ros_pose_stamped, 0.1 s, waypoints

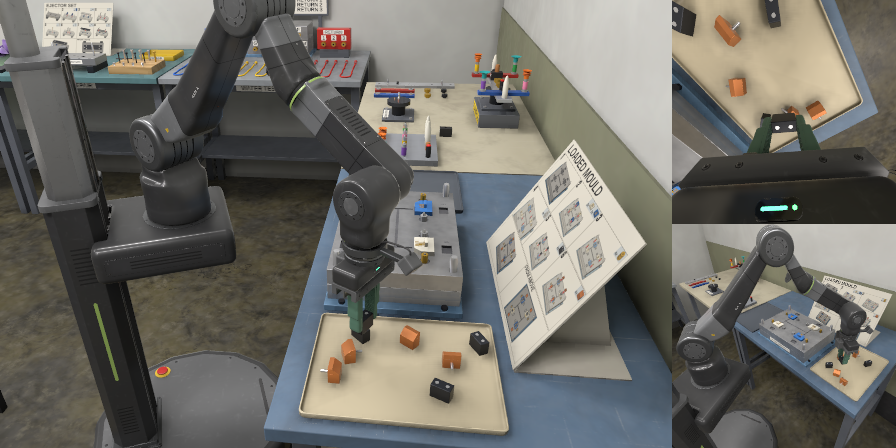R 341 -513 97, 0 0 -100, -80 -60 0, 33. Base. Camera 104 -1207 687, 23 84 -49, 96 -28 -2
pose: {position: {x: 0.3410, y: -0.5133, z: 0.0971}, orientation: {x: -0.895, y: 0.447, z: 0.002, w: 0.000}}
gripper: {position: 0.0333}
base: {forward: 0.0000, left: 0.0000, turn_left: 0.000}

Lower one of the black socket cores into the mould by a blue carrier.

pose: {position: {x: 0.3756, y: -0.4296, z: 0.1371}, orientation: {x: -0.933, y: 0.359, z: 0.002, w: 0.001}}
gripper: {position: 0.0225}
base: {forward: 0.0002, left: -0.0003, turn_left: 0.000}
